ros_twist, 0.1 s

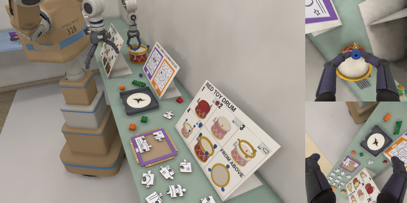R 343 -289 346, 0 0 -100, 48 88 0, 126, tips 0 -94 132, 0 94 134. L 358 317 144, 0 0 -100, -99 -12 0, 20, tips 0 18 146, 0 -18 146. Base. Camera 673 -1088 765, -10 77 -63, 99 11 -2

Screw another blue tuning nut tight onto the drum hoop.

right_twist: {linear: {x: 0.000, y: 0.000, z: 0.000}, angular: {x: 0.00, y: 0.00, z: 0.00}}
right_gripper: {position: 0.126}
right_thumb: {thumb_x: 0.000, thumb_y: 0.000, thumb_z: 0.000}
right_index: {index_x: 0.000, index_y: 0.000, index_z: 0.000}
left_twist: {linear: {x: -0.002, y: -0.003, z: -0.053}, angular: {x: 0.00, y: 0.00, z: 0.00}}
left_gripper: {position: 0.005}
left_thumb: {thumb_x: 0.000, thumb_y: 0.000, thumb_z: 0.000}
left_index: {index_x: 0.000, index_y: 0.000, index_z: 0.000}
cmd_vel: {linear: {x: 0.000, y: 0.000}, angular: {z: 0.00}}
